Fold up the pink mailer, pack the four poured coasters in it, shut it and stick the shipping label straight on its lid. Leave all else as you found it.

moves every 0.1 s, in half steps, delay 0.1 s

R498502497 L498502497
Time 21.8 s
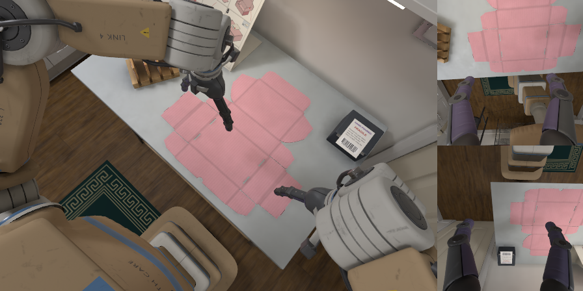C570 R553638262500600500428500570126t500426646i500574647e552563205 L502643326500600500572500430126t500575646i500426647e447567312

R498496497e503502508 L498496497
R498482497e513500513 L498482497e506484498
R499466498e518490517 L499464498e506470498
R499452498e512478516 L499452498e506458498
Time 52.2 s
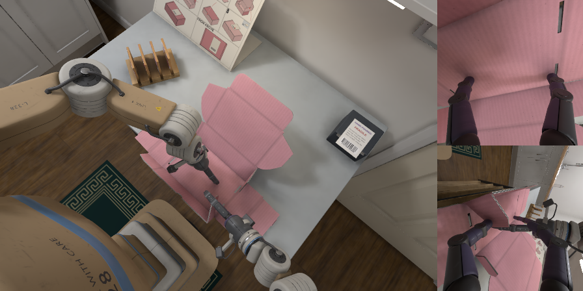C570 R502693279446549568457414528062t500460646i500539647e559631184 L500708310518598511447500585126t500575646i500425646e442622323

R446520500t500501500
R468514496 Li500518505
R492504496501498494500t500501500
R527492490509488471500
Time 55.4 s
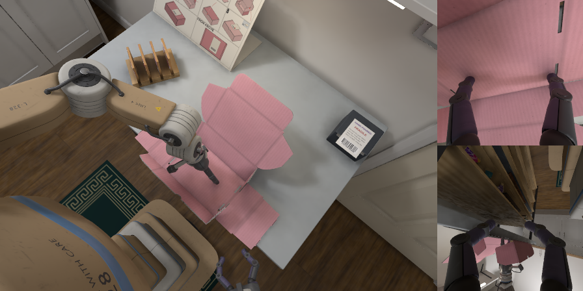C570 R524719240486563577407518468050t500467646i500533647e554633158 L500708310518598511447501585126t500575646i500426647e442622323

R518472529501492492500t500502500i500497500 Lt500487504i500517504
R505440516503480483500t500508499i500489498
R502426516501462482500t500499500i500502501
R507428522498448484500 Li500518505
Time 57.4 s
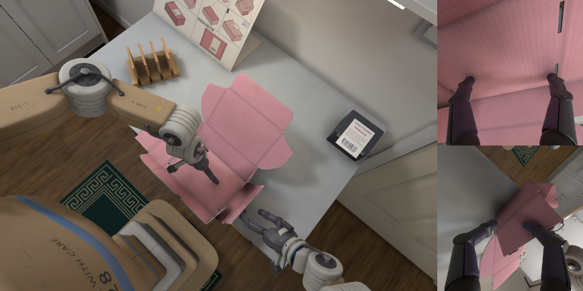C570 R533687270457569558419442509043t500469646i500529646e564615178 L500708310518598511447501585126t500575646i500426647e442622323

R464498536476544535500
R456500542481536529500e497510540
R451502545489522515500
R450504547i500502501
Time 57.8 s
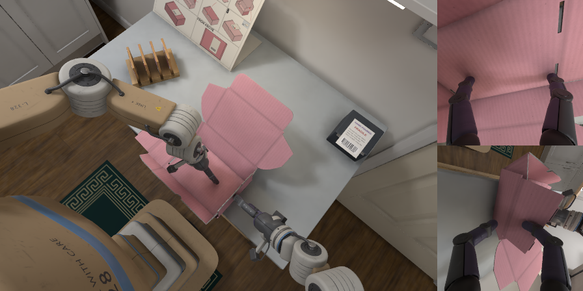C570 R526686277458569559437431536042t500469646i500529646e564618186 L500708310518598511447501585126t500575646i500426647e442622323

R465506530
R490504507
R524500475i500504501
R549498452
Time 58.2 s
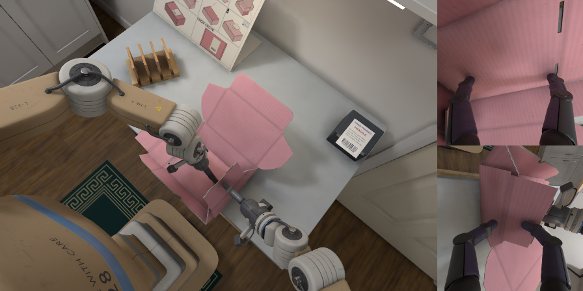C570 R521687282458569559438431537042t500469646i500529647e563619188 L500708310518598511447501585126t500575646i500426647e442622323

R561506441i500503500
R561516441
R556526444
R554532448i500499500
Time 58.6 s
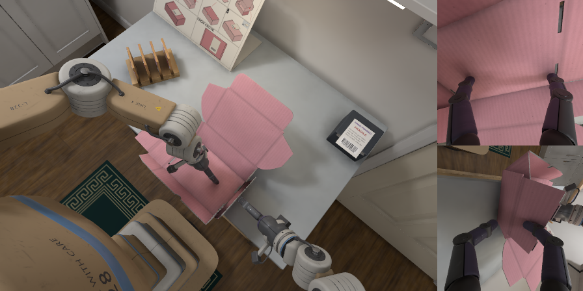C570 R534688269458569559438431537046t500469646i500532647e564617176 L500708310518598511447501585126t500575646i500426647e442622323

R547534456
R545532457e499494478 L494512499
R552502449 L496490498
R556472444i500499500 L496466498e506470505
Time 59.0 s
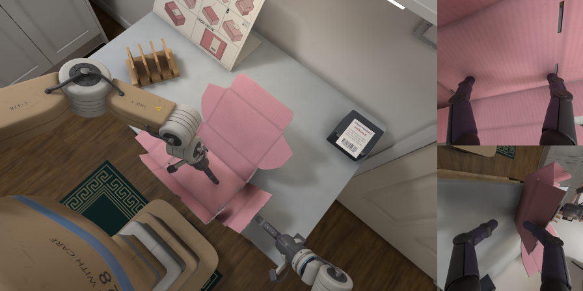C570 R545694260458569559438431537045t500469646i500531647e563616169 L500707310518598511447500585126t500574646i500428647e442622323

R534472462 L496468498t500495501i500506501
R511488485 Lt500508498i500490497
Lt500511497i500485496
Lt500509497i500487496
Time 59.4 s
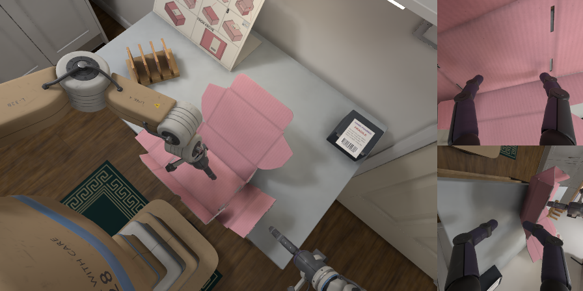C570 R551690253458569559438431537044t500469646i500530647e563613165 L499703309518598511447500585115t500568649i500436650e442618324

R497502500
Lt500502499
R498502497
R498502497
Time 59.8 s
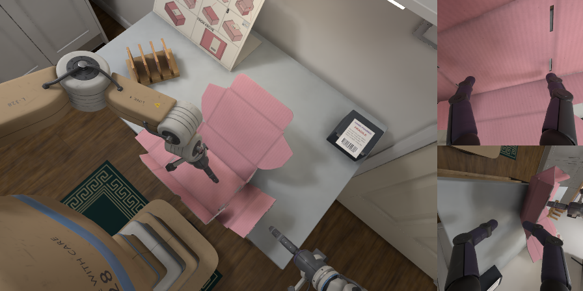C570 R551690253458569559438431537044t500469646i500530647e563613165 L500703309518598511447500585126t500574646i500427647e442618324

hold
hold
R478456514494502495500 L480458503498518494500t500494500i500506500e476458538
R458410528490504490500 L462416508493536488500t500488500i500512500e442432573
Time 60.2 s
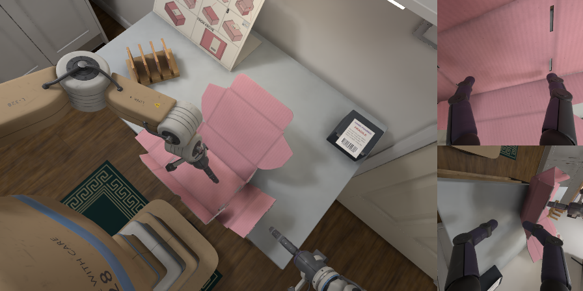C570 R551690253459569559438431538044t500469646i500530647e563612165 L499702309518598511448500586126t500575646i500426647e441616326

R445394540487504485500 L443404524487534479500t500489500i500512500
R440418547485504483500 L441422541483520473500t500490500i500511500
R427458563483504483500 L434446568473498463500t500493500i500511500
R414498575481506481500 L430470591462478456500t500494500i500511500
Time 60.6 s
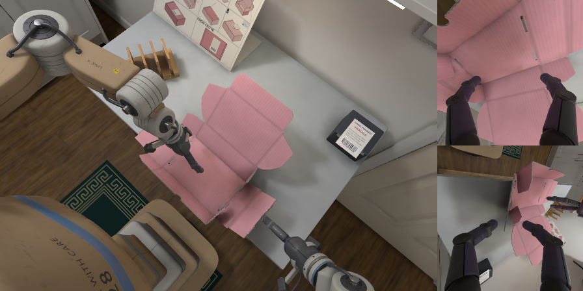C570 R539671264470580552432444547044t500469646i500530647e565604174 L488683317539592495466519592101t500560647i500442647e414609345

R404518585480506480500e493480666 L425484604457470452500t500495500i500511500
R402522587481506477500e469476684 L432494604459468451500t500494500i500511500e368524503
R407526583479506478500 L465526590459466448500t500493500i500511500e364548473
R415534577480506480500 L500558574461466447500t500492500i500504500e426584463
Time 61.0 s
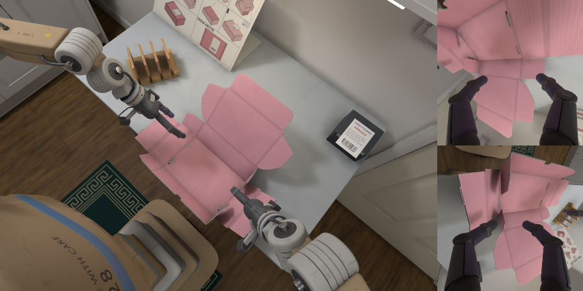C570 R522674279483589542427460556044t500469646i500530647e560600209 L478680336565574483460552575084t500554647i500454647e376617346

R427554566482506479500 L517588567459464448500t500492500i500505500e478604459
R442574553483506480500 L526592555463468453500t500492500e519602461
R457586539484506482500 L515562531478478469500t500492500i500503500
R469594528483506480500 L504526509t500498500i500509499
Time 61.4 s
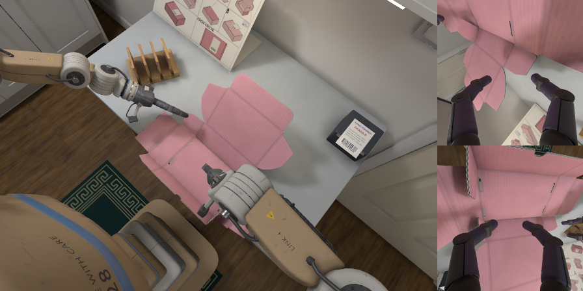C570 R509686293498596530426479564044t500469646i500530647e541604236 L481696349589543484469582548068t500544647i500459647e375635339

R479592515483504480500 Lt500498500i500501500
R489582505485504483500 Lt500493499i500511499
R497564500493502490500 Lt500498499i500497500
R499546498 L502502496
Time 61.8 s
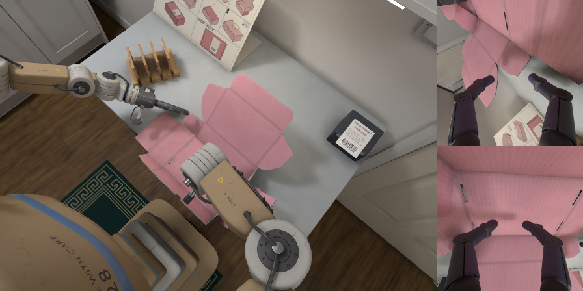C570 R505704296511598518426496568044t500469646i500530647e525613245 L481697349590541486470583546056t500538646i500466646e375636338

R500526497
hold
hold
hold
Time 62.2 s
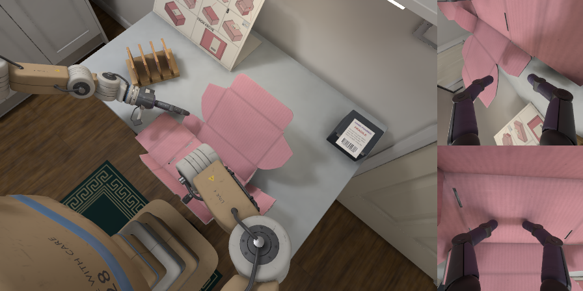C570 R505707296513598517426498568044t500469645i500530647e524614246 L482697349590541486470583546062t500540646i500461646e376636338

Rt500500502
hold
L502500496
R499516496502500503500
Ri500500499 L503500498
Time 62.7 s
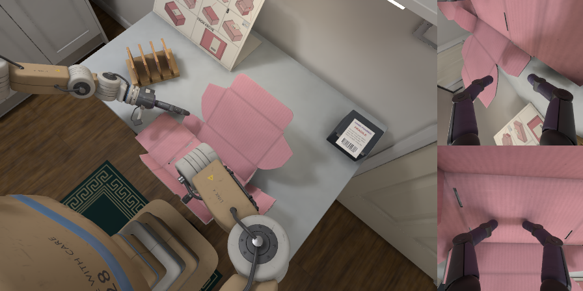C570 R505707296513598517427498568043t500470646i500530647e523614246 L482697349590541486470583546062t500540646i500461646e376636338

hold
hold
hold
Ri500500501 L508508497
Rt500498502 L517516493
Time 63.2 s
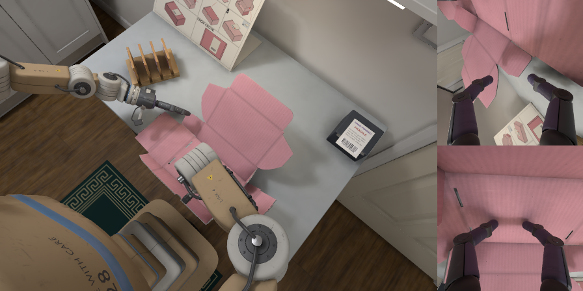C570 R505707296514598517427499568043t500470646i500530646e523614246 L483698349590541486470583546062t500540646i500461646e376637338

L529514476
L532504459500502500500
L515488447497506502500
L493476443492512506500
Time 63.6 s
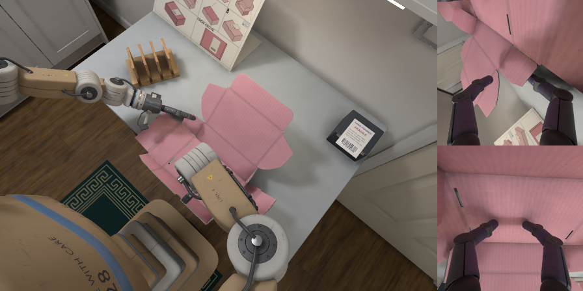C570 R505707296514598517427499568043t500470646i500530647e523614246 L488699344590540485470583546062t500540646i500461646e379639337

Rt500497501 L489464441485524513500
L502460439480536517500
L522468439480538520500
L541482440483534520500t500498500
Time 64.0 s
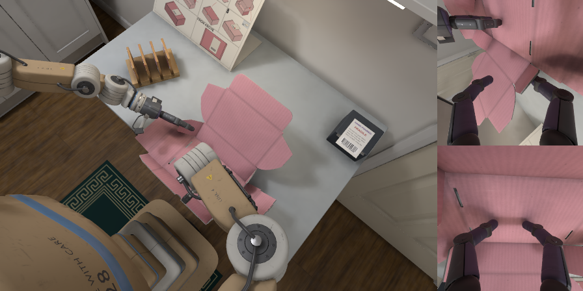C570 R505707296514598517427499568043t500470646i500530647e523614246 L488691330580547461470586542064t500541646i500461646e383632342

L558498450489522513500t500497501
L564512463495512506500
L559524479
Rt500497502 L548526492
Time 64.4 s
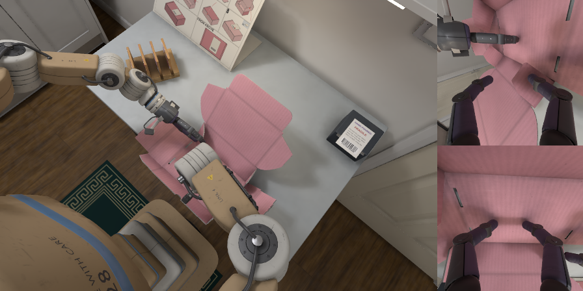C570 R505707296514598517427498568043t500470646i500530647e523614246 L498692322572549450469586541061t500539647i500461646e400633341

L528518497
Ri500501499 L506506501
L466486508
L430472516t500501499
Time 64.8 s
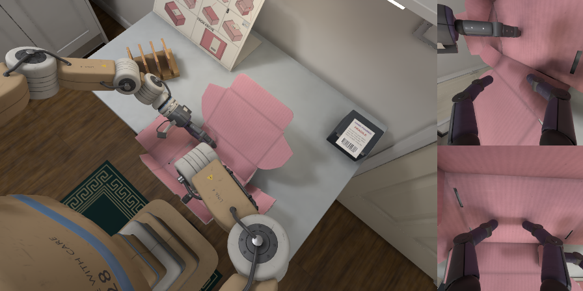C570 R505707296514598517427499568043t500470646i500530647e523614246 L502695322572549450469586541060t500538647i500461646e401633340

L416478537e425468523
L422494552
Rt500496501 L422506542t500501500
Ri500499501 L413514517
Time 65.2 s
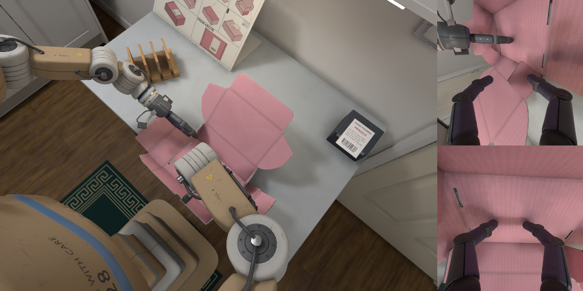C570 R505707296514598517427499568044t500470646i500531646e523614246 L486691331572549451469586541061t500539646i500461646e387628344

L397516478
L391514449
L389514433
L398516431
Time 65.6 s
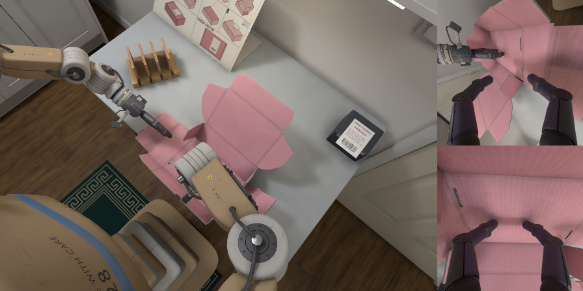C570 R505707296514598517427498568044t500469646i500530647e523614246 L464694325572549451469586541062t500540646i500461646e367626340

L423524432
L450532432
Rt500497502 L495524442
L532506459
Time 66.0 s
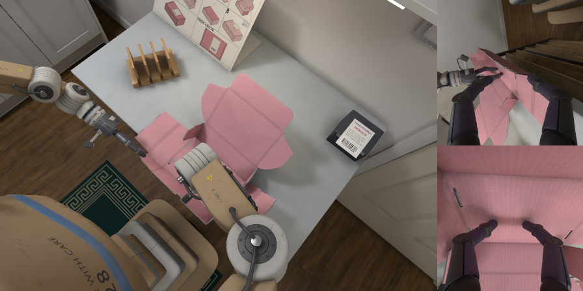C570 R505707296514598517427498568044t500469646i500530647e523614246 L450699312572549451469586541062t500540646i500461646e358627336

L555488487e532506514
L559476513
L564470520
L570470508
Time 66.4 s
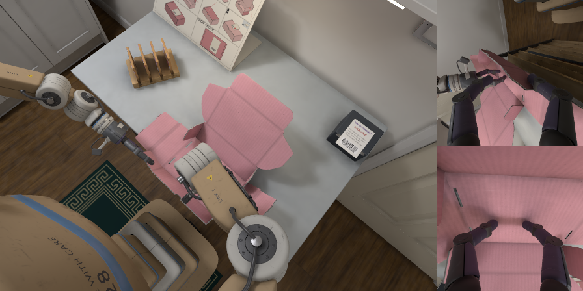C570 R505707296514598517427499568043t500470646i500530647e523614246 L460696311572549451469586541062t500540646i500461646e366628339

L572476487
L567486466
L555500447t500499500
L538512437
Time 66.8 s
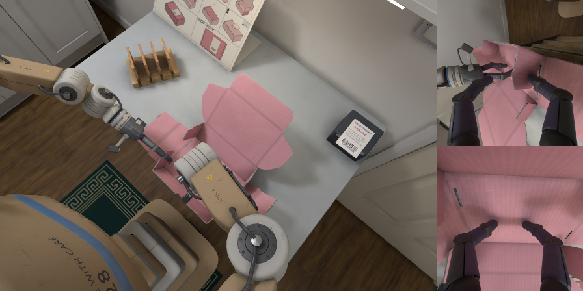C570 R505707296514598517427499568043t500470646i500530647e523614246 L475691307572549450469586541063t500540646i500461646e375632340

L518520437
L504522448t500498500
L499516468
L500504490503502498500
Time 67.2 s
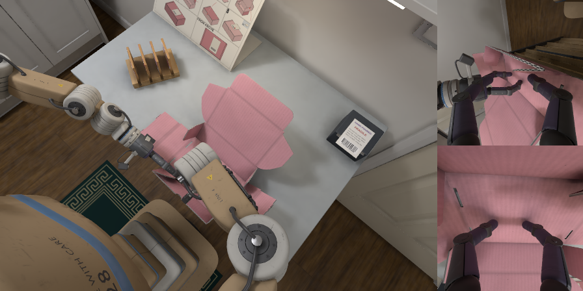C570 R505707296514598517427499568043t500470646i500530647e523614246 L478695296572549450469586541062t500539646i500461646e378637338

L498490524520518490500
L494482549537536483500
L485482558545546480500t500501500
L476486555549548479500
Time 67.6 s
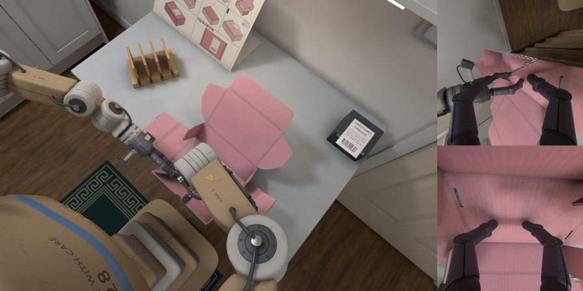C570 R505707296514598517427499568043t500470646i500530647e523614246 L477692302568552448485579559061t500538646i500461646e380631342

L461494548549546479500e497448520
Rt500496501 L450502544549546479500
L454512541548546477500
Rt500496501 L467522539548548477500
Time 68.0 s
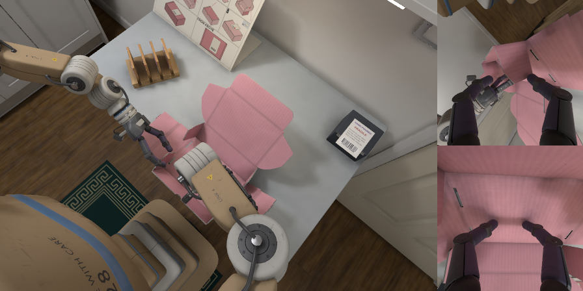C570 R505707296514598517427499568043t500469646i500530647e523614246 L468692313559561447520553582062t500539646i500461646e378622345

L495532541549548479500
Ri500501500 L522542543549548479500
L536544543546546478500
L534542540545544480500
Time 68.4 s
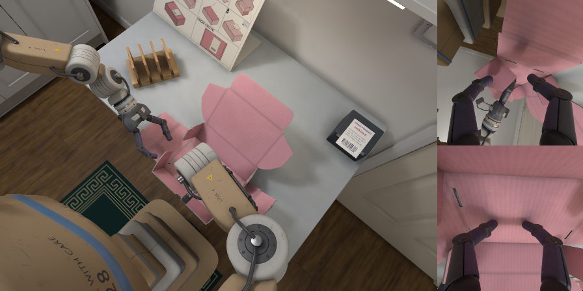C570 R505707296513598517427498568043t500469646i500530647e523614246 L469700323551571450558514580062t500539646i500461646e387621346

Rt500496502 L521528525531528488500
L509512508514510495500
hold
hold
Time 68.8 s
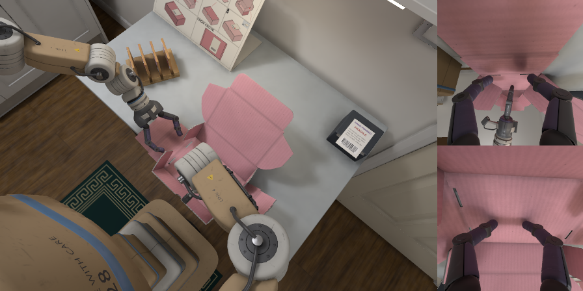C570 R505707296514598517427498568044t500469646i500530647e523614246 L472704327549574454569500573062t500539646i500461646e392621346

L500500497t500501500
Lt500510501i500490501
Lt500531499i500469499
Lt500550488i500449489
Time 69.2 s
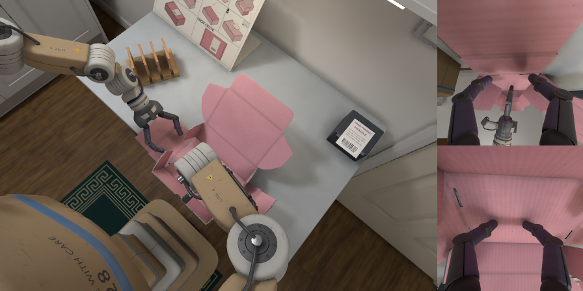C570 R505707296514598517427498568044t500469646i500530647e523614246 L472704327549574454568500573082t500550647i500451648e392621346

Lt500549481i500448483
Lt500534481i500463482
Rt500497502
hold
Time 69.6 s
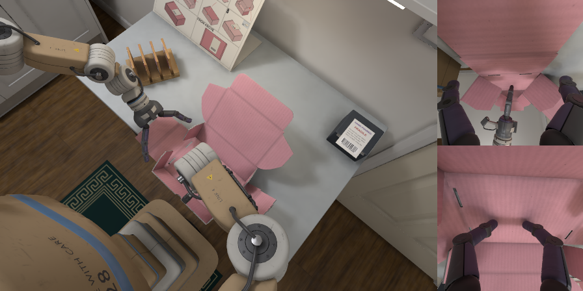C570 R505707296514598517427499568044t500469646i500530647e523614246 L472703327549574454568500573126t500595633i500400631e392621346

Lt500505495
Lt500502497
L500502497t500496504i500506504
L504510492499500498500t500495504
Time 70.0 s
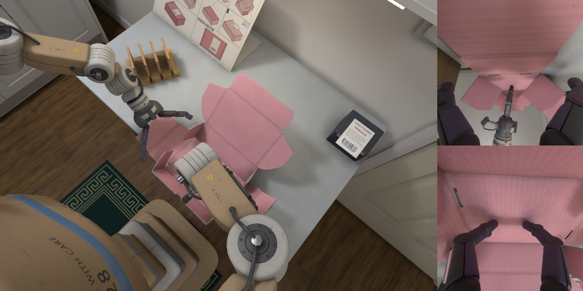C570 R505707296514598517427499568043t500470646i500530647e523614246 L472704327549574454568500573126t500599628i500401631e392621346

L509520488496500495500i500506503
L512524486495500494500i500504502
L514522485496500495500t500495503i500509505
L519520479t500499501i500499500
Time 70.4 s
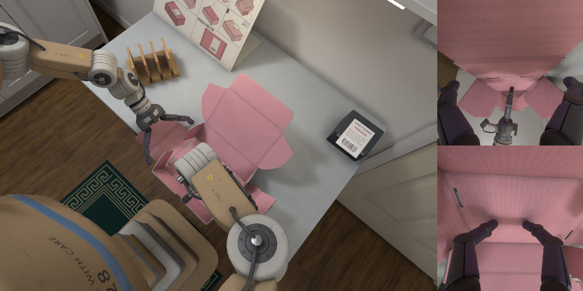C570 R505707296514598517427499568043t500470646i500530647e523614246 L474708324551571452568500573126t500595631i500407634e394625345

L525516474499500498500i500498499
L531512468
L530504470
L523488478498500497500
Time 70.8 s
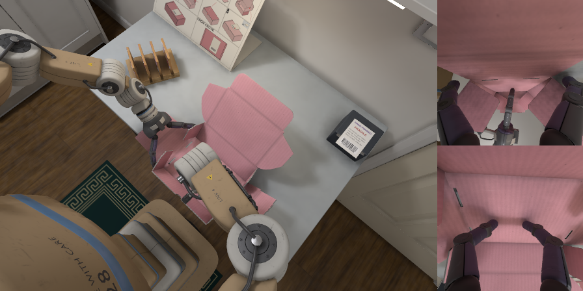C570 R505707296514598517427499568043t500470646i500530647e523614246 L480710319552570451568500573126t500595632i500405633e399628343

Rt500497501 L512472486494500492500
L511464487488502484500
L511462487482502479500
R499516496 L509464489477500475500
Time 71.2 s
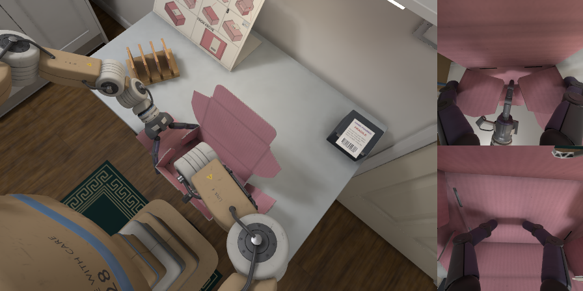C570 R505707296514598517427499568044t500469646i500530647e523614246 L483702317559559445568500573126t500596631i500404633e396628343

L507468492475500473500i500501501
L504484495484500482500t500498502
L500500497i500502501
Rt500498501
